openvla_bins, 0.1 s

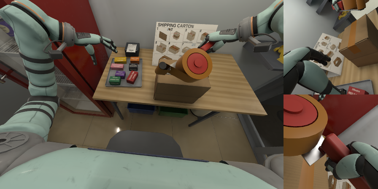R 251 -162 393, -11 44 89, -81 -56 18, 0, tips 26 57 83, 17 40 91, 5 30 73. L -152 -157 392, 23 39 89, -84 54 -2, 81, tips 13 11 103, 18 -89 104, 4 -89 105. Base. Camera 572, 0 -52 -86

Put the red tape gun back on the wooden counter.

129 128 128 128 128 128 0 128 128 128 128 128 128 128 128 128 129 128 128 128 128 128 255 128 128 128 128 128 128 128 128 128 133 111 131
